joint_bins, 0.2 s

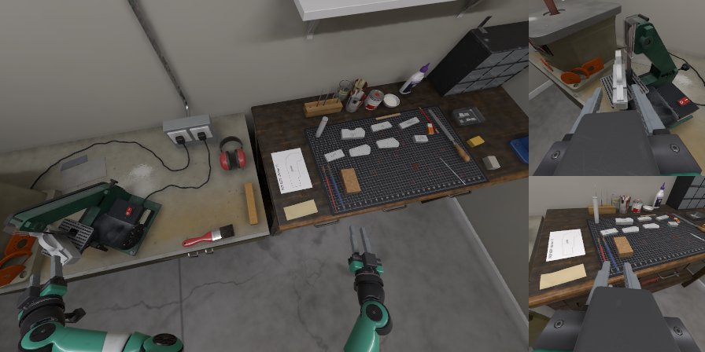R joints 31 -18 104 49 -35 -57, 364 -293 1004, 90 -3 -44, -3 -100 0, 24. L joints 88 -7 111 32 -51 -35, 113 620 1067, 43 77 -47, 87 -49 0, 52. Torso joints 623. Base. Camera 255 8 1674, 36 5 -93, 15 -99 0

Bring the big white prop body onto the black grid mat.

128 128 128 128 128 128 77 120 140 101 126 140 127 164 128 128 128 128
